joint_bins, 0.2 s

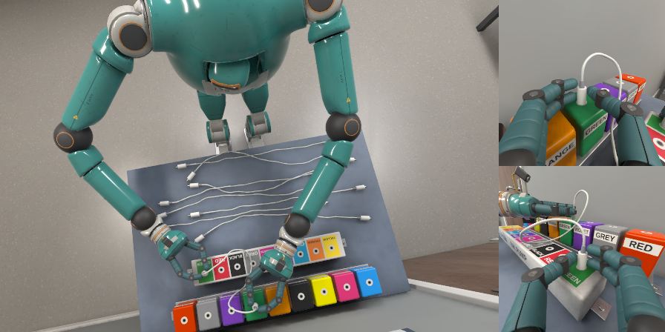R joints 55 59 -61 79 54 27 96, 655 -196 70, 77 64 0, 64 -76 14, 13, tips 0 -15 145, 12 15 146, -12 15 146. L joints 79 24 -64 51 74 14 80, 762 -57 129, 77 -64 0, -64 -77 -4, 14, tips 0 16 144, 12 -14 146, -12 -16 146. Torso joints 437. Base. Camera 618 -48 992, -26 5 -97, 18 98 0

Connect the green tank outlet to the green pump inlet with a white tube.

125 131 129 132 129 128 127 54 128 127 128 128 129 128 128 129 128 116 132 146 145 134 118 105 54 128 130 128 128 128 128 128 127 128 128 128 128 128
